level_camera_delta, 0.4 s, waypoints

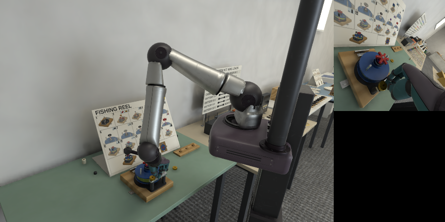R -13 626 826, 4 100 4, 32 -5 95, 0, tips 15 52 117, 21 56 124, 3 50 122, -10 43 56, -22 42 51. Base. Camera 732, 2 35 94, 100 -6 0

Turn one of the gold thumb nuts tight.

R500500500500500500501t504512492i499485493m502493495r500500500l500500500 B500500500
